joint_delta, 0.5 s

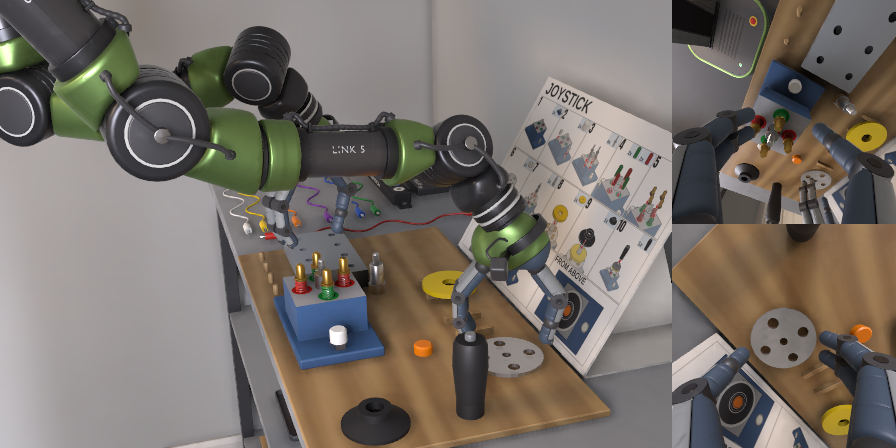R joints -6 27 55 -27 -52 -134, 678 -191 53, -2 1 -100, -88 47 2, 76, tips 0 -47 146, 12 46 147, -12 46 147. L joints -32 5 101 -26 -81 -127, 484 9 137, -5 -9 -99, 93 36 -7, 63, tips 0 41 145, 12 -39 147, -12 -40 147. Torso joints 776. Base. Camera 272 -1111 601, 20 91 -37, 97 -23 -6

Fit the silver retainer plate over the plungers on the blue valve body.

R499504486496511507501t500500500i500500500m500500500 L643478542529509395501i500500500m500500500 B500500500
